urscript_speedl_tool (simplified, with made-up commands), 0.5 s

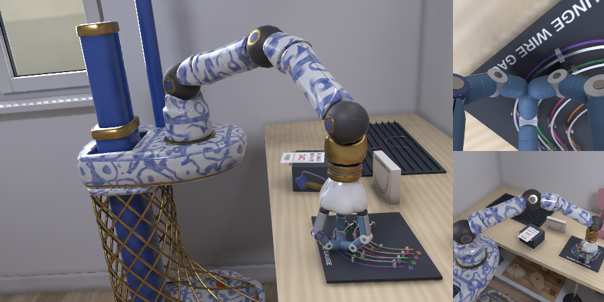R 176 461 678, -5 100 -1, 95 5 29, 0, tips 0 -10 133, 7 4 133, -6 3 133. Base. Camera 480, -3 33 94, 99 10 0

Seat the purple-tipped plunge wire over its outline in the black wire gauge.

speedl(in_tool([0.000, 0.001, 0.005, 0.00, 0.00, 0.00]), a=5)
rq_move(255)
set_thumb([0.000, 0.000, 0.000])
set_index([0.000, 0.000, 0.000])
set_middle([0.000, 0.000, 0.000])
set_base([0.000, 0.000, 0.000])
